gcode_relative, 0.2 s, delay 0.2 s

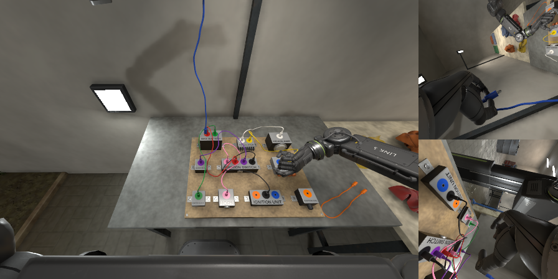R 398 -244 167, 38 78 -50, -90 44 0, 31, tips 13 9 91, 13 69 92, 5 36 62, -8 34 55, -18 33 50. L 485 6 621, 87 -31 -39, 30 95 -9, 1, tips 16 -29 90, 15 -48 92, 5 -38 52, -8 -36 46, -18 -35 42. Base. Head 0 50. Camera 130 -1 621, 64 0 -77, 0 -100 0

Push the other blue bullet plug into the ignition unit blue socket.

T1 G91 G1 X0.0 Y0.0 Z0.0 A0.0 B0.0 C0.0 S30.9
T2 G91 G1 X0.0 Y0.0 Z0.0 A0.0 B0.0 C0.0 S0.2
